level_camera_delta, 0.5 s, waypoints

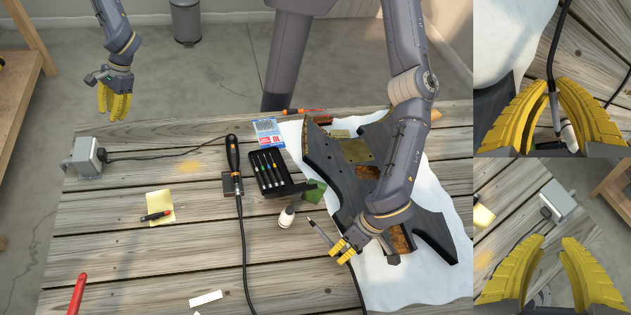R -366 745 655, -30 88 -36, -76 0 65, 29. L 329 856 256, -22 96 -19, -72 -29 -62, 13. Camera 903, 4 83 56, 100 -4 0

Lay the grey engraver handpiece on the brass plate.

R500500500500500500499 L466478475500485509496
